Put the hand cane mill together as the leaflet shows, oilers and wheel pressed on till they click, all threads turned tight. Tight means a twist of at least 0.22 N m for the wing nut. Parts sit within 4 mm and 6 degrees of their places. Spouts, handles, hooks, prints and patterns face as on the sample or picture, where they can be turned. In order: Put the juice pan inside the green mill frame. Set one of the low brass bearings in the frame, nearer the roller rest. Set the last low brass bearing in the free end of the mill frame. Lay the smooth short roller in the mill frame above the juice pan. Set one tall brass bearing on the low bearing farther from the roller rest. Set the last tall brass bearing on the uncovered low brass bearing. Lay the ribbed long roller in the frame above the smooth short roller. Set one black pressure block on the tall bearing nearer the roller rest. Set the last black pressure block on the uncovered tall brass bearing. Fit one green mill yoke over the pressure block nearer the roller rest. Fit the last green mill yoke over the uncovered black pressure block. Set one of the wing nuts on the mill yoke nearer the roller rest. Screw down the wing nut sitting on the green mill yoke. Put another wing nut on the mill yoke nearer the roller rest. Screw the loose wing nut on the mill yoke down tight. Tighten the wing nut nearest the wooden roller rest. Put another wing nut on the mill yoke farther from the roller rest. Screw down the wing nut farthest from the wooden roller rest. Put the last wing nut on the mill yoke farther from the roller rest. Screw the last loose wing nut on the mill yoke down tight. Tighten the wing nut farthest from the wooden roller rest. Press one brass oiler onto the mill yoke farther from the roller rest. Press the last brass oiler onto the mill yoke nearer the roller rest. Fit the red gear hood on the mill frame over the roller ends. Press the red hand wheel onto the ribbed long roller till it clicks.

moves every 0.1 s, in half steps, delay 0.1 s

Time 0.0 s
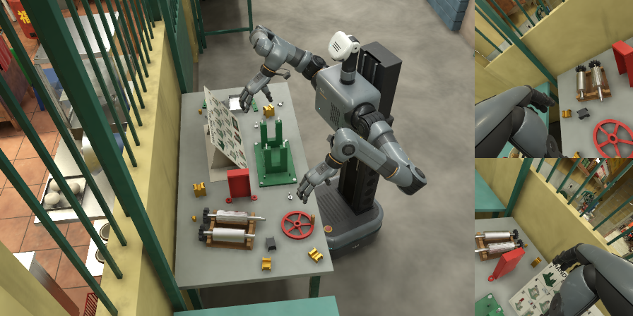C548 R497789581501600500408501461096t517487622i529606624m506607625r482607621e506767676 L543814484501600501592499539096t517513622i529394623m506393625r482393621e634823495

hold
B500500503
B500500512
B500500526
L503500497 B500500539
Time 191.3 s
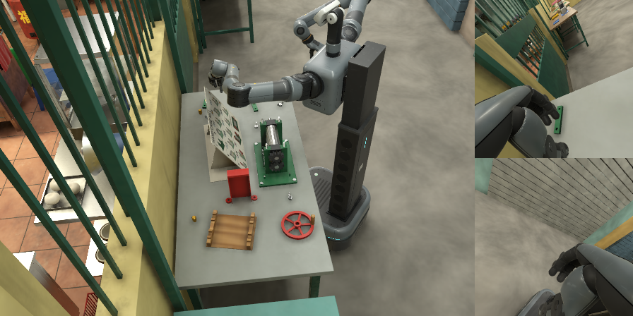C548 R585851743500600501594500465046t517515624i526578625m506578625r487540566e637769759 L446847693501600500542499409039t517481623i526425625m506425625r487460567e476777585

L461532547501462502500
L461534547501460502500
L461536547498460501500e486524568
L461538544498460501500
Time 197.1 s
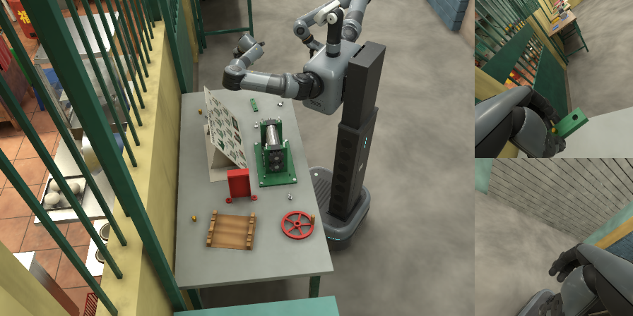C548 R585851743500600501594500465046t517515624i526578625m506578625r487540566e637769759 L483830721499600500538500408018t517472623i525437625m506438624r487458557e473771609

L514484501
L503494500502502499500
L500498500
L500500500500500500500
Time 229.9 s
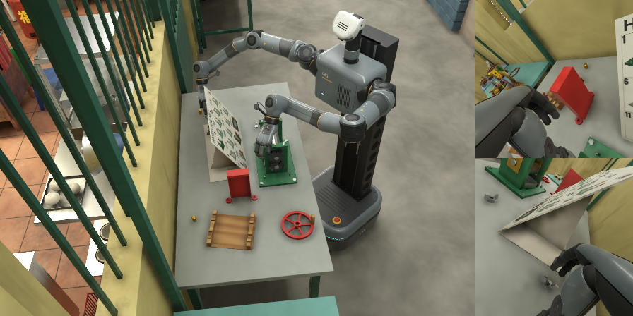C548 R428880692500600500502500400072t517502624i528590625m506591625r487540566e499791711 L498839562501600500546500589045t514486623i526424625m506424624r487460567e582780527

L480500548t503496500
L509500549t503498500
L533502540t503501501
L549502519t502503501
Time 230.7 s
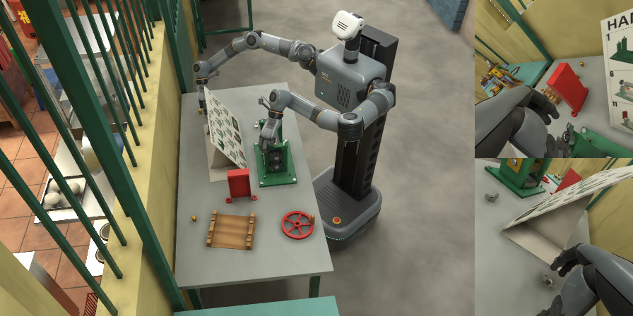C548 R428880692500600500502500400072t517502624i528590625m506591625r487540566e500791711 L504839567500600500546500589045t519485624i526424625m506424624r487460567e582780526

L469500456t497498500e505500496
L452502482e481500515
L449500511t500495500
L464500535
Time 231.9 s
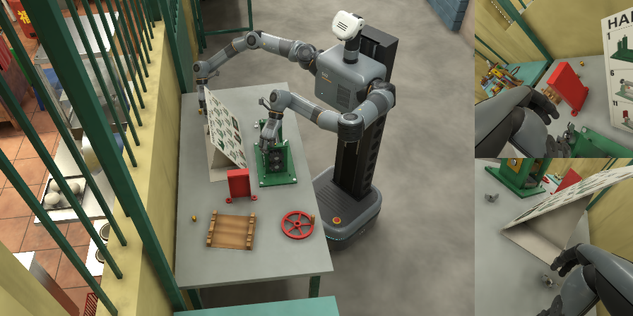C548 R428880692500600500502500400072t517502624i528590625m506591625r487540566e500791711 L504839569500600500546500589044t519485624i526424625m506424624r487460567e580780528

L466502458t497498500
L452500482t498496500
L449500511t500495500
L464500535t502495500
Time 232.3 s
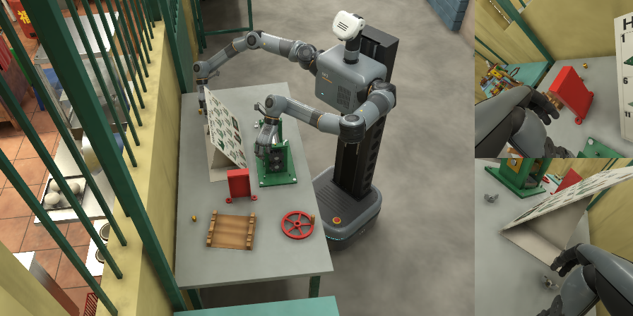C548 R428880692500600500502500400072t517502624i528590625m506591625r487540566e500791711 L498839562501600500546500589045t514486623i526424625m506424624r487460567e581781527

L485500548t503496500
L511500548t504498500
L533500540e497492505
L549502519t503504501
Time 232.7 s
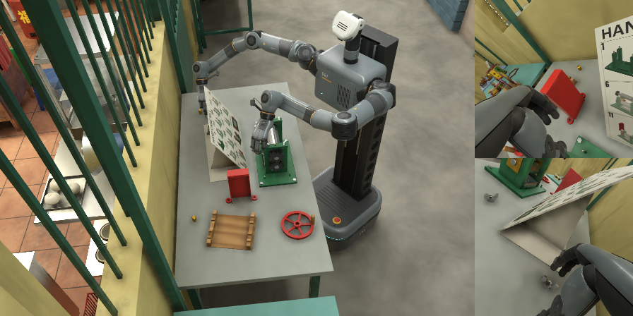C548 R427880692500600500502500400072t517502624i528590625m506591625r487540566e499791711 L497839572501600500546500589036t518477623i526424625m506424624r487460567e575781532

L553502493t501506501
L539500466t499506501
L519500448t496504500
L491500448
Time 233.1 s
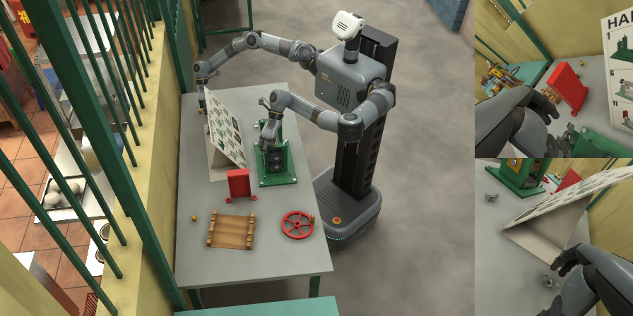C548 R428880692500600500502500400072t517502624i528590625m506591625r487540566e500791711 L505839567500600500546500589045t520486624i526424625m506424624r487460567e582781526

L469500458t496498499
L459502482t498496499
L463502502t499494500
L478500508t502494500
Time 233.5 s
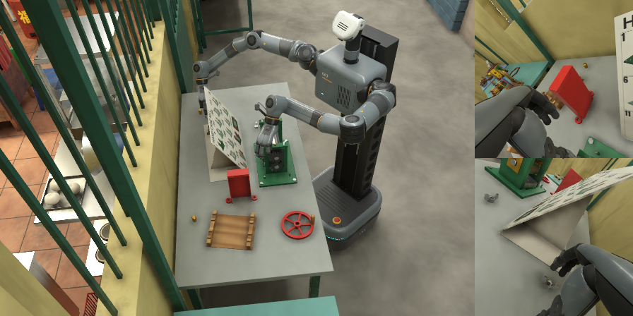C548 R427880692500600500502500400072t517502624i528590625m506591625r487540566e500791711 L498840562501600500546500589045t514486623i526424625m506424624r487460567e580782527

hold
Lt504496500
Lt504497500
R499502498 Lt504498500
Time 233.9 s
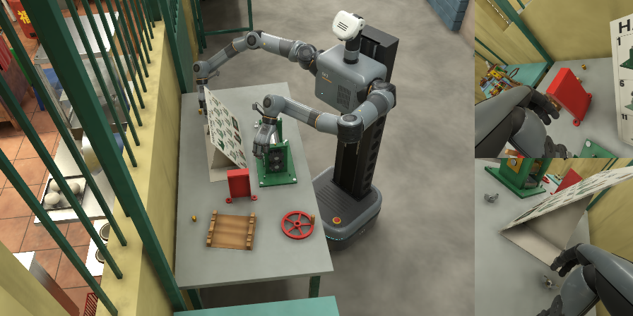C548 R428880692500600500502500400072t517502624i528590625m506591625r487540566e499791711 L497840563501600500546500589041t515481623i526424625m506424624r487460567e580782528

R497508497
R495516494 L498500501t504499500
R495526491
R495532491 Lt503500500
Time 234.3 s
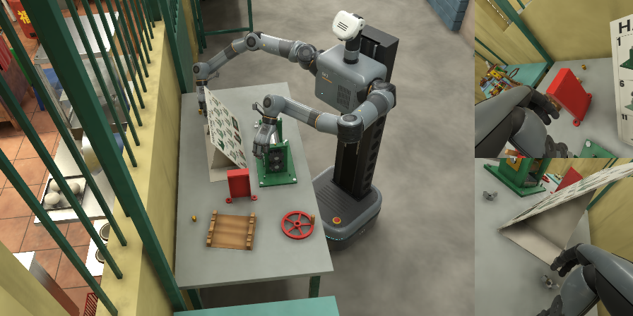C548 R427882691500600500502500400072t517502624i528590625m506591625r487540566e499792710 L497839563501600500546500589040t517481623i526424625m506424624r487460567e580782528

R495532494
R497526497 Lt502501500
R500520500
R500512503 Lt502501501
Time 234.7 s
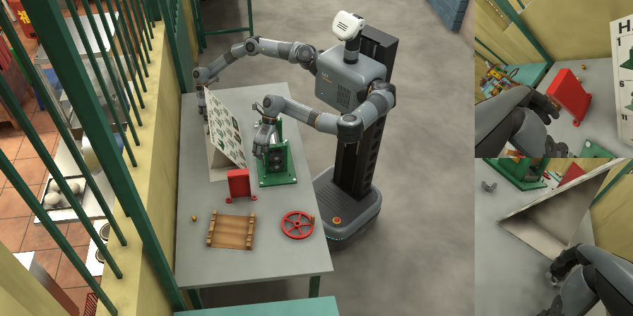C548 R426889690500600500502500400072t517502624i528590625m506591625r487540566e497797707 L497840563501600500546500589040t517481623i526424625m506424624r487460567e580782528

R500506500
Lt502502501
Rt500503500i500496500m500497500 Lt502502500
Rt500504500i499494500m500495500
Rt500504500m500495500
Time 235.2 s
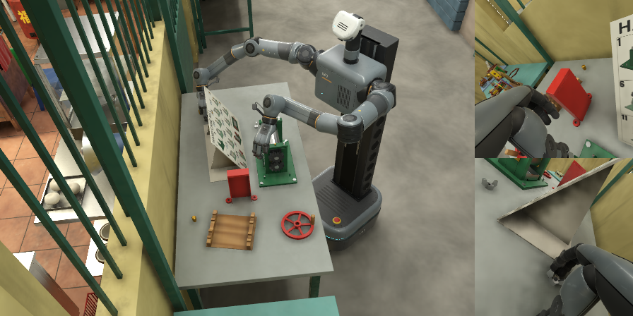C548 R426890690500600500502500400069t517504624i527588625m506589625r487540566e497799707 L497839563501600500546500589041t517482624i526424625m506424624r487460567e580782528

Rt500504500i499495500m500495500
Rt500504500i499495500m500495500 Lt501502500
Rt500504500i500495500m500495500
Rt500504500i500495500m500495500
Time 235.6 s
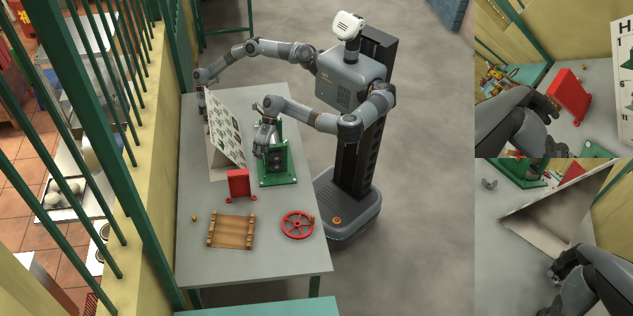C548 R426890690500600500502500400059t517508624i527582625m506584625r487540566e497798707 L497839563501600500546500589041t517482624i526424625m506424624r487460567e580782528

Rt500504500i500495500m500495500
Rt500504500i500495500m500495500 Lt501502500
Rt500504500i500495500m500495500
Rt500504500i500495500m500495500 Lt501503500
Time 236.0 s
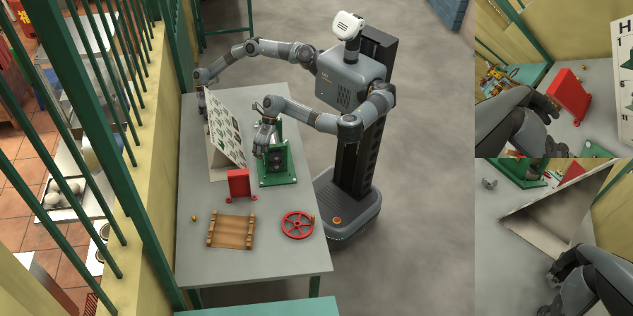C548 R426890690500600500502500400048t517512624i526576625m506577625r487540566e497798707 L497839563501600500546500589041t517482624i526424625m506424624r487460567e580782528

Rt500505500i500495500m500495500
Rt500505500i500495500m500495500
Rt500505500i500495500m500495500 Lt500503500
Rt500505500i500495500m500495500
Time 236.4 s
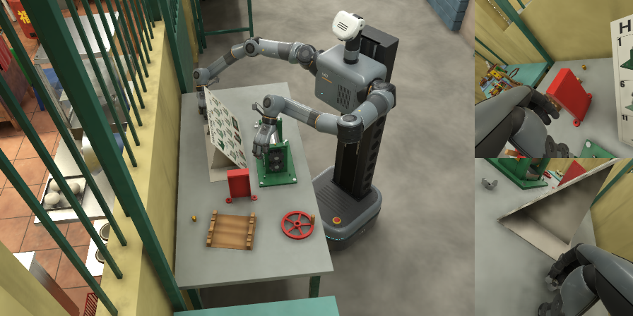C548 R426890690500600500502500400037t517517624i526569625m506571625r487540566e497798707 L497839563501600500546500589042t517482623i526424625m506424624r487460567e580782528

Rt500505500i500495500m500495500
Rt500506500i500495500m500495500
Rt500506500i500495500m500495500
Rt500506500i500495500m500495500
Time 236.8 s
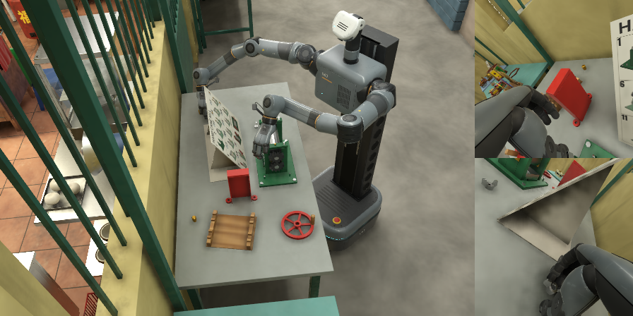C548 R426890690500600500502500400026t517522624i525563625m506564625r487540566e497798707 L497839563501600500546500589042t517483623i526424625m506424624r487460567e580782528

Rt500506500i500495500m500495500
Rt500507500i499495500m500495500 Lt501502501
Rt500507500i499494500m500495500
Rt500507500i499494500m500495500
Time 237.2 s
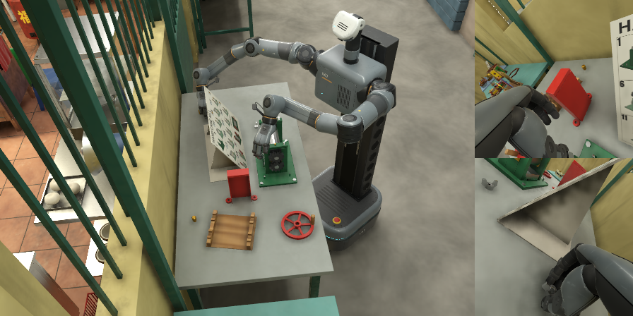C548 R426890690500600500502500400015t517527624i524558625m506559625r487540566e497798707 L497839563501600500546500589042t517483623i526424625m506424624r487460567e580782528

Rt500503499i500497499m500499499 Lt501501500
Rt501511497i500496498m500496498r500500499
Rt502518494i499493497m500493496r500500497
R501502502500498500500t502521493i499491496m500492496 L498498501
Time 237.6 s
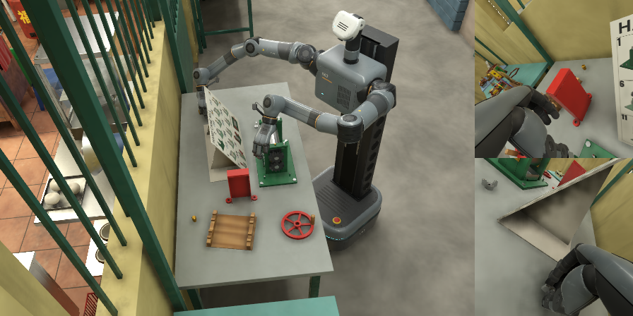C548 R426889690500600500502500400010t516529624i524555625m506557625r487540566e497798707 L497839563501600500546500589042t517483624i526424625m506424624r487460567e580782528

R501496502t503521493i499490496m500491496r500500497 L500492500
R502484506500498500500r500500497 L500482500e503486500
R506466513500496500500r500500497 L505470493500502500500e510476497
R513448523500490500500m500491495r500500497 L511460486500508500500e524478485
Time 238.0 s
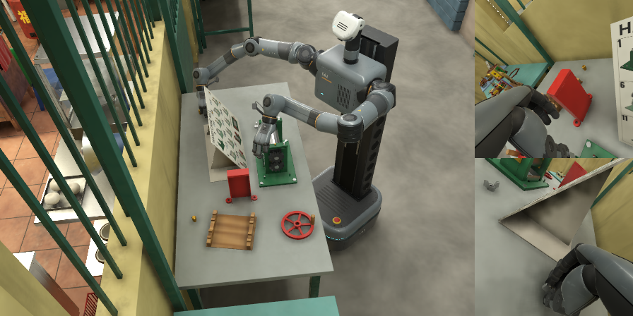C548 R427887690500600500503500400008t516532623i524555625m506556625r487540562e498796708 L497837563501600500546500589042t517483624i526424625m506424624r487460567e581779528

R523428528500486500500 L522458469500516500500t500499500
R533416530500482500500r500501497 L529460453500524500500
R540410524500480500500 L532464438500530500500t499499500
R545410514500478500500 L530464429500536500500
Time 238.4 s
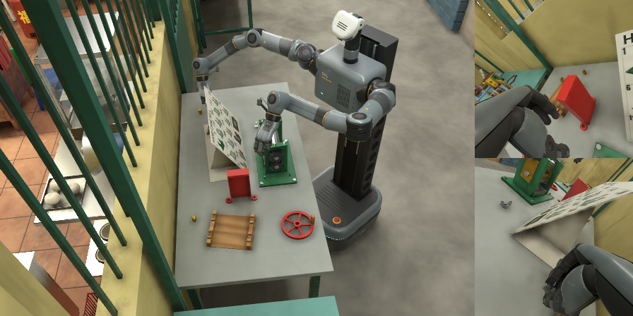C548 R431874696500600500513500401008t516531623i524555625m506556624r487540559e502788713 L500829557501600500556500583042t517483624i526424625m506424624r487460567e589776523

R551412502499478498500r500501499 L526462424500538500500
R555414491500478497500 L520460424501536502500e585490474
R559420477502478499500 L515460423500536500500e577486484
R563426467500478500500 L515458423500538500500
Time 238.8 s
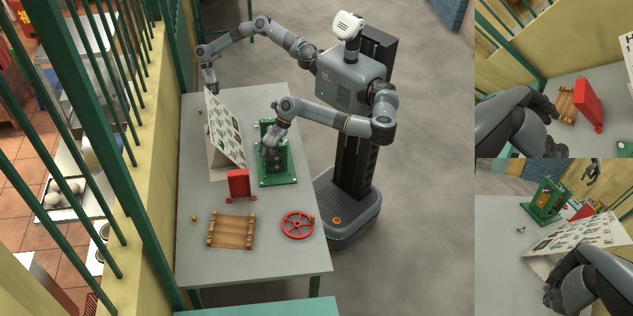C548 R443853696499600500531500405008t516531623i524555625m506556624r487542557e515776724 L506820539500600500578500562042t517483624i526424625m506424624r487460567e611774514

R564432455499478498500 L516458422498538501500
R565438444500480497500 L519462422498534501500
R565446437500480497500 L524464419500530500500
R564452432499478498500 L527464419500524500500
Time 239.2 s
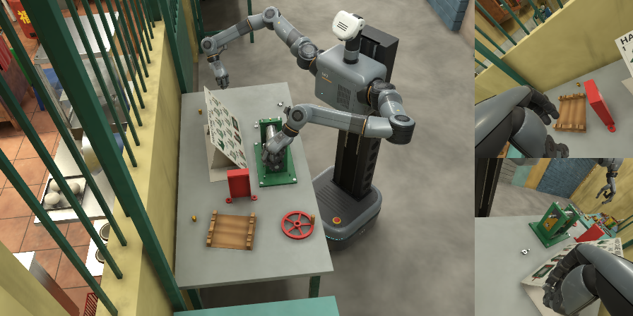C548 R455840688499600500544501410008t516531623i524555625m506556624r487542557e523773728 L509812524500600500591500541042t517483624i526424625m506424624r487460567e621773513

R563458428499478498500e516502510 L529468425500516500500
R563462425499478498500 L529474435500508500500
R562466421499478498500 L525480451499504498500
R561470419499478498500 L516488469
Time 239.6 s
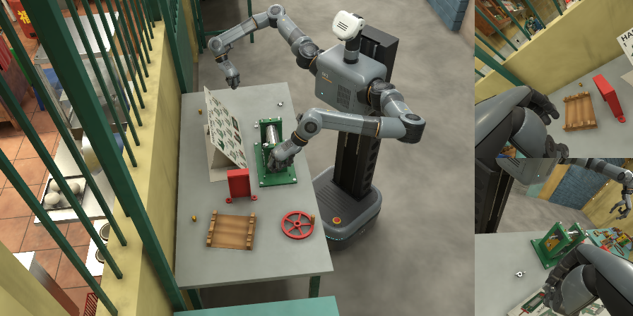C548 R471830670499600500560501420008t516531623i524555625m506556624r487542557e527772731 L516805506500600500596500529042t517483624i526424625m506424624r487460567e630772513

R558474416499480498500 L507494486
R555478416499480498500
R557482415500478500500
R556484413500478500500
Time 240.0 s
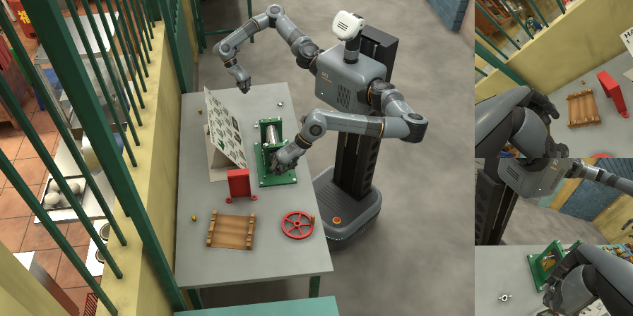C548 R484824652500600500572500430008t516531623i524555625m506556624r487542557e522772728 L518804503501600500596499528042t517483624i526424625m506424624r487460567e630772513

R554486412499478498500
R553490410499480498500
R553492410499480498500
R550494410497478500500
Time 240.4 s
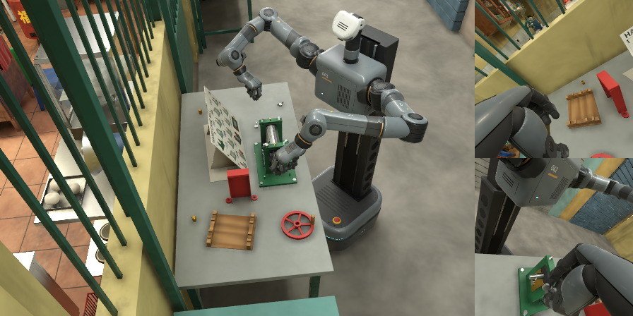C548 R496822633500600500582500443008t516531623i524555625m506556624r487542557e511771719 L518804504501600500596499528042t517483624i526424625m506424624r487460567e630772513

R549498408498478501500e443494433
R548502407500480500500e444490422
R545504406499480498500
R544510405497480500500
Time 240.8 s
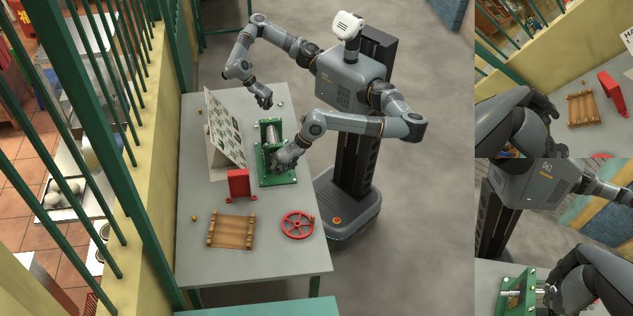C548 R507822613500600501590500457008t516531623i524555625m506556624r487542557e498770702 L518804504501600500596499528042t517483624i526424625m506424624r487460567e630772513

R541516405498482501500
R538520407500486500500 L500500500
R530528411499490498500
R521538415497494500500
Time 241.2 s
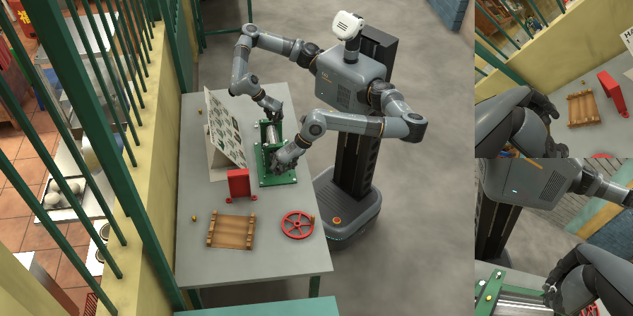C548 R515825595500600501595500468008t516531623i524555625m506556624r487542557e492771685 L518804504501600500596499528042t517483624i526424625m506424624r487460567e630772513

R512542433e490512431
R505538452
R500528474
R500520490
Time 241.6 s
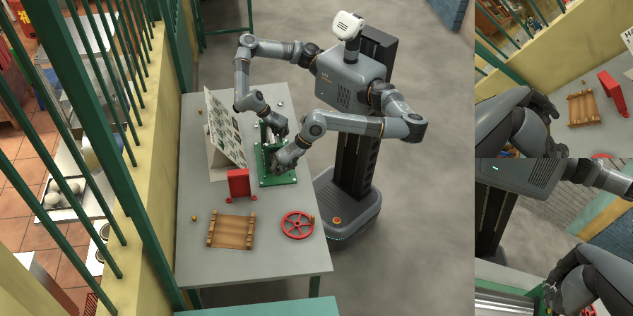C548 R518834579500600500596500471008t516531623i524555625m506556624r487542557e489775668 L518804503501600500596499528042t517483624i526424625m506424624r487460567e630772513

hold
hold
hold
R500500500
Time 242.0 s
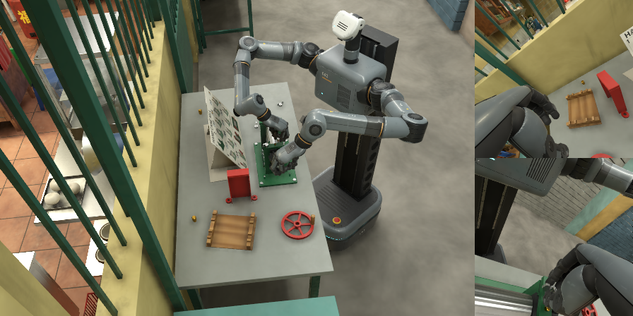C548 R518835578500600500595500470008t516531623i524555625m506556624r487542557e488775667 L518804503501600500596499528042t517483624i526424625m506424624r487460567e630772513

R502500499
R504502499
R509502498i499489495m500492496r500501499
R510502497502500499500
R510502497
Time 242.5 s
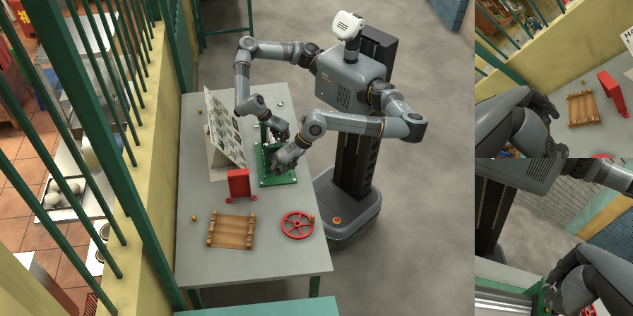C548 R519836578500600500595500470008t516531623i524555625m506556624r487542557e488775667 L518804503501600500596499528042t517483624i526424625m506424624r487460567e630772513

R510502497503500500500
R510502497
R510502497
R510504497
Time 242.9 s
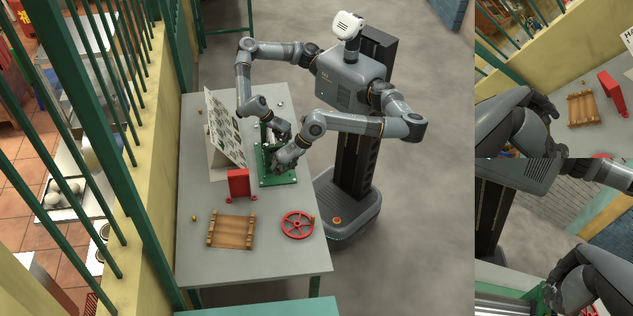C548 R521836577500600501595500470008t516531623i524555624m506556624r486543556e489775665 L518804503501600500596499528042t517483624i526424625m506424624r487460567e630772513

R510504497502500499500
R509506498
R506510498
R502512499
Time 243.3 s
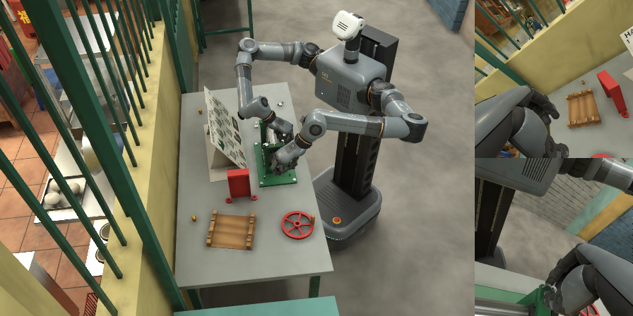C548 R524838576501600502595500470008t516531623i524555624m506556624r486543556e488776664 L518804503501600500596499528042t517483624i526424625m506424624r487460567e630772513

R500510500
R500510500
R500508500
R500506500
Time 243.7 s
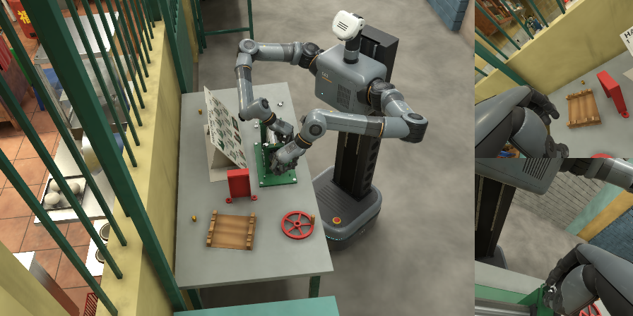C548 R524840576501600502595500470008t517531624i524555624m506556624r486543556e488777663 L518804504501600500596499528042t517483624i526424625m506424624r487460567e630772513

R500500500
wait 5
Rt502511497i500494498m500495498
Rt500501500i500499500m500499500
Rt500499500i500501500m500501500
Rt500499500i500501500m500502500
Rt500499500i500502500m500502500
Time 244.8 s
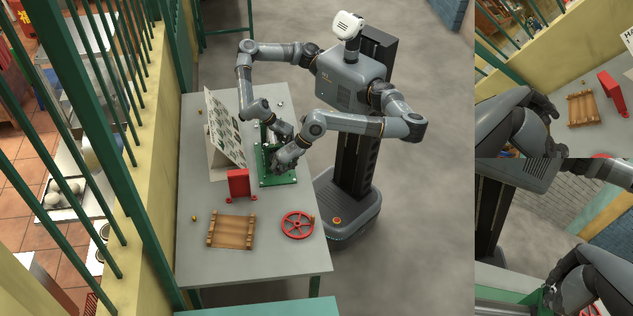C548 R524840576501600502595500470011t516529624i524556625m506557624r486543556e488777664 L518804503501600500596499528042t517483624i526424625m506424624r487460567e630772513

Rt500498500i500503500m500503500
Rt500496500i501508500m500507500r500499503
Rt500497500r500499505
Rt500501500r500499505
Rr500499505
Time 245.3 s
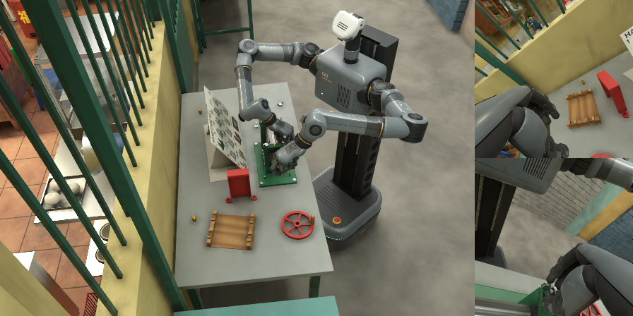C548 R524840576501600502595500470021t516526624i525563625m506564624r487542559e488777663 L518804503501600500596499528042t517483624i526424625m506424624r487460567e630772513

R500498500t500498500i500505500m500505500r500499505
R501494502497500503500t500491500i501510500m500510500r500499505
R507490505t500490500i501510500m500510500
R513492510
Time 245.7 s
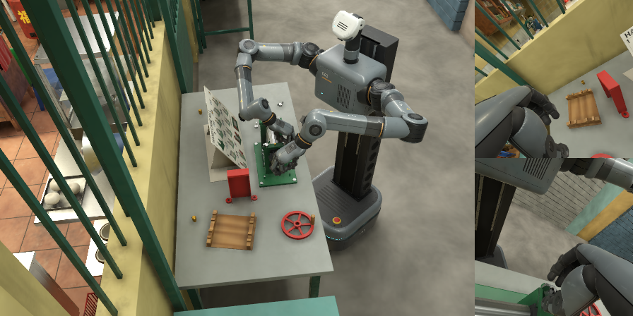C548 R524839576500600501595500470033t516522624i526572625m506572624r487540566e488776665 L518804503501600500596499528042t517483624i526424625m506424624r487460567e630772513

R523496512
R530496512
R538498502
R548500489
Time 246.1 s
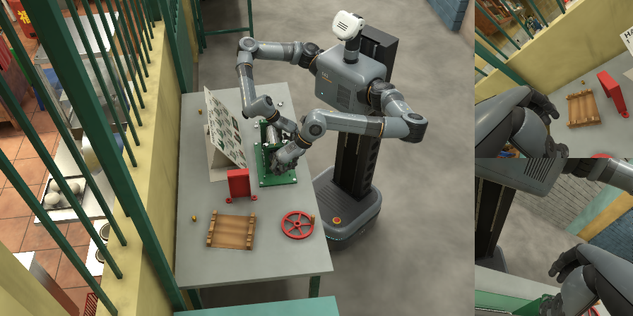C548 R529838579500600501595500470044t516516624i526576625m506576624r487540567e489775665 L518804503501600500596499528042t517483624i526424625m506424624r487460567e630772513

R544500472t501503499
R523500455t501506499
R495500450497500500500
R467500460t499505500
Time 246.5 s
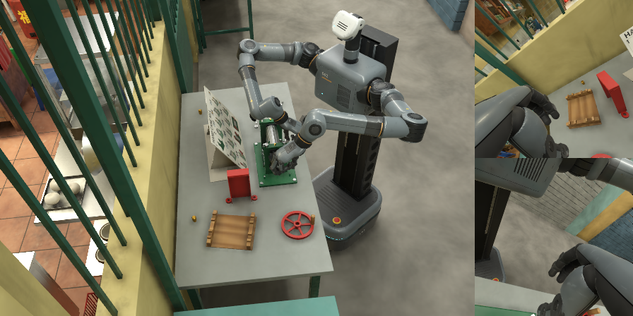C548 R536838573500600501595501470044t518515624i526576625m506576624r487540567e489775659 L518804504501600500596499528042t517483624i526424625m506424624r487460567e630772513

R452502482t498502500
R448502512
R461500537t498497500
R485500551t498495500
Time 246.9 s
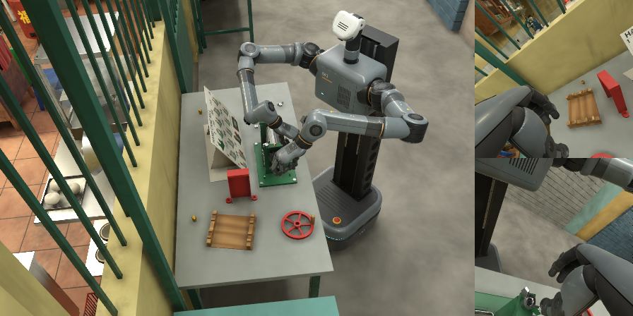C548 R526838570500600500595500470037t517523623i526576625m506576624r487540567e489777660 L518804503501600500596499528042t517483624i526424625m506424624r487460567e630772513

R512502550t500494501
R536502538t501495501
R550500514t503497501
R551498487
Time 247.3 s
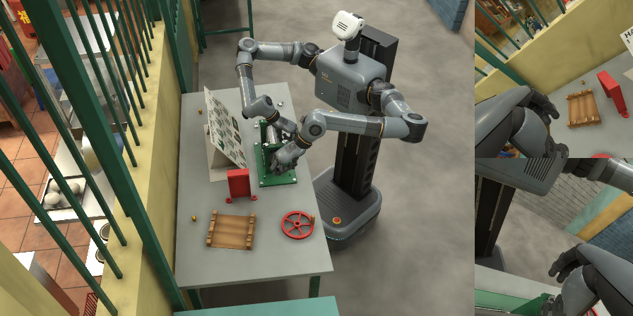C548 R528839578500600499595500470044t514515624i526576625m506576624r487540567e488776666 L517804503501600500596499528042t517483624i526424625m506424624r487460567e630772513

R538500464t503503500
R512500449t502506499
R487498449t500507499
R462498464t498506499
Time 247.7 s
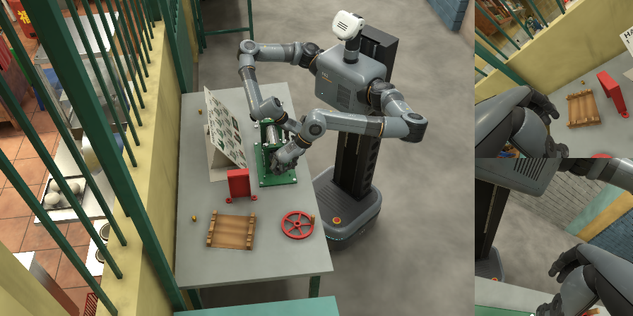C548 R535838571500600500595500470044t520516624i526576625m506576624r487540567e489776657 L518804504501600500596499528042t517483624i526424625m506424624r487460567e630772513

R450502489t497502500
R448502519t497499500e496500524
R465502542t497497500e496494539
R492502553t498495501
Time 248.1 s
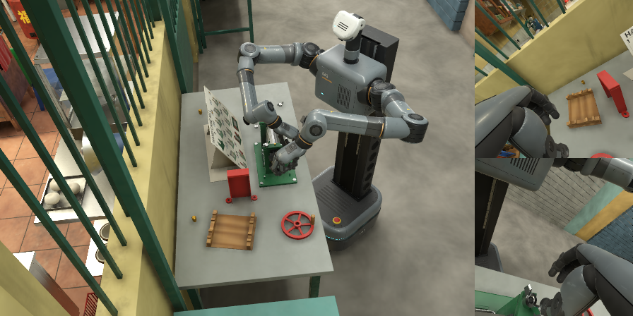C548 R526838571500600500595500470037t517522623i526576625m506576624r487540567e489776661 L518804503501600500596499528042t517483624i526424625m506424624r487460567e630772513

R519502549
R541500531t501496501
R552500507t503498500
R549500478t504501500
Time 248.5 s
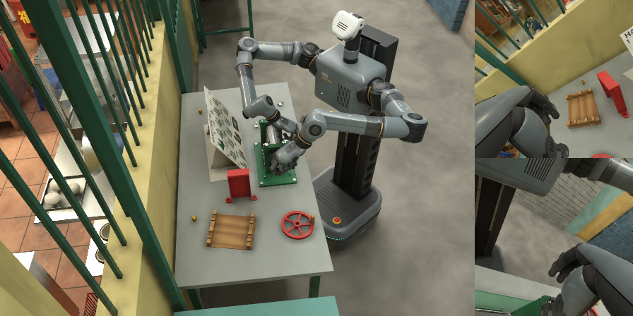C548 R529839579500600499595500470045t514515624i526576625m506576624r487540567e488776666 L517804504501600500596499528042t517483624i526424625m506424624r487460567e630772513

R533500458t503504500
R505498447t501506500
R479498452t499507499
R456500471
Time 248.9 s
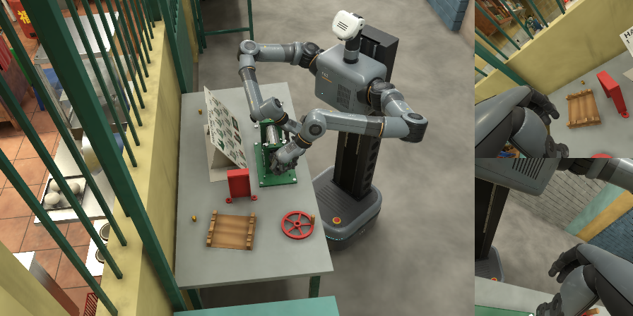C548 R535839570500600500595500470043t520517624i526576625m506576624r487540567e489776656 L518804504501600500596499528042t517483624i526424625m506424624r487460567e630772513

R448502499
R452502526t497499500
R471502544500502500500t498497500
R501502551500506500500t499496501
